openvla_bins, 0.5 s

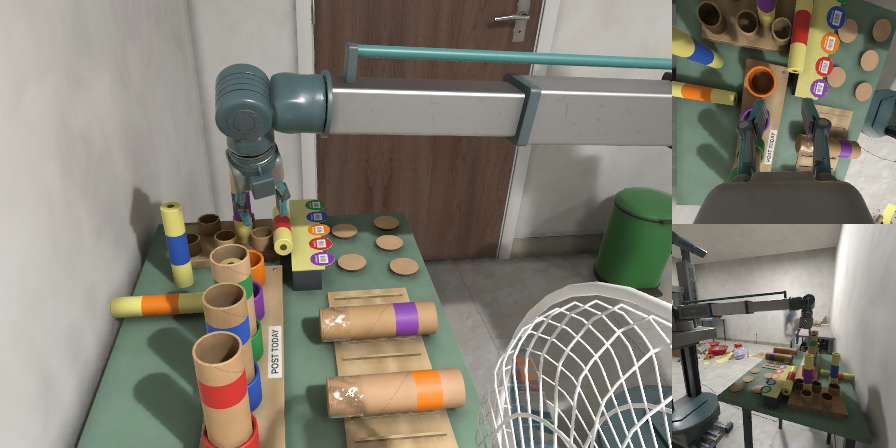R -114 -22 854, 0 56 83, 94 -28 19, 46. Base. Camera 599, 0 -86 -51

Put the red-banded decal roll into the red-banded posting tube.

136 144 176 160 139 142 121 128 128 128
